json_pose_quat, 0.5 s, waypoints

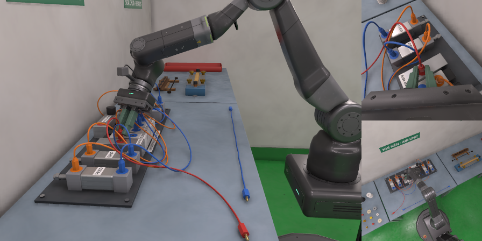R 694 102 881, 27 59 -76, 91 -42 0, 14. Base. Camera 457 857 1194, 9 -93 -34, -100 -9 -1
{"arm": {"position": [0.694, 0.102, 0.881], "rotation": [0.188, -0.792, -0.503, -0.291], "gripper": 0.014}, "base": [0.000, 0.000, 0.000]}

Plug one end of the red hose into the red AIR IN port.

{"arm": {"position": [0.694, 0.103, 0.867], "rotation": [0.183, -0.793, -0.506, -0.288], "gripper": 0.000}}
